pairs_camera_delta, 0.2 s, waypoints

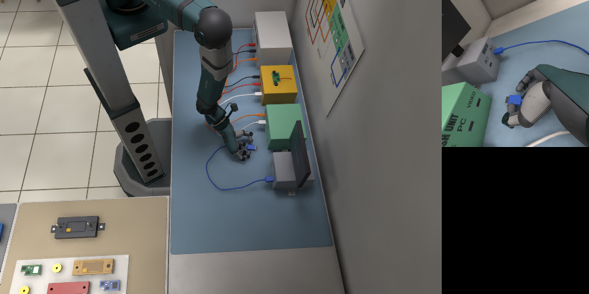R 117 1 1206, 85 20 50, -14 98 -15, 18, tips 17 23 107, 17 69 106, 6 42 66. Base. Camera 1076, 1 -47 -88

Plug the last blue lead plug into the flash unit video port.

position x=-2 y=-7 z=-6 rotation rx=-2.1 ry=-3.9 rz=-1.3 grip=+4 thumb thumb_x=+0 thumb_y=+0 thumb_z=+0 index index_x=-1 index_y=+5 index_z=+0 middle middle_x=+0 middle_y=+3 middle_z=+12
